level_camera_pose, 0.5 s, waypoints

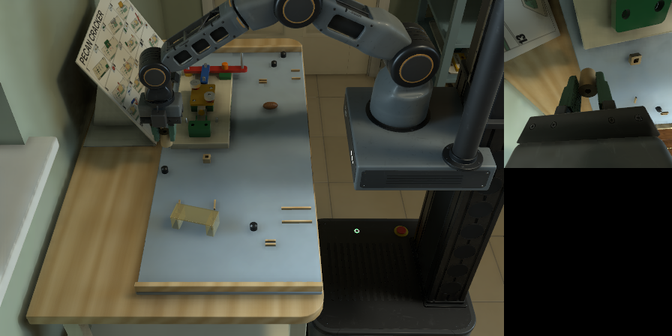R -230 929 1078, 0 100 0, 100 0 -2, 27. Base. Camera 1025, -2 70 72, 100 2 0
R442732519500600500600500498027 B500500500

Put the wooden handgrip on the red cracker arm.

R464722559500600500600500499000
